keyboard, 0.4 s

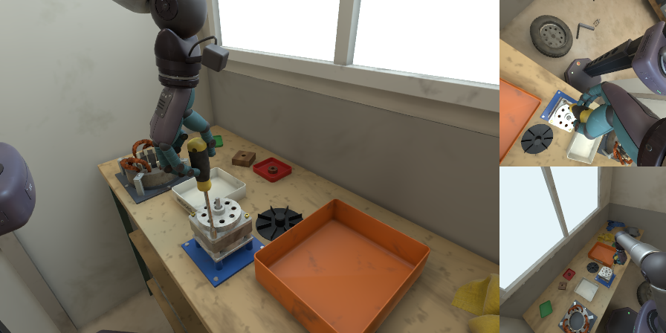R -101 243 436, 34 88 32, -73 46 -51, 31, tips 15 25 123, 24 68 125, 6 74 125, -10 43 56, -22 41 51. Base. Camera 1360, -3 51 86, 100 5 0

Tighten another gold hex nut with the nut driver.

> a1 e9 x15 thumb 1 -2 1
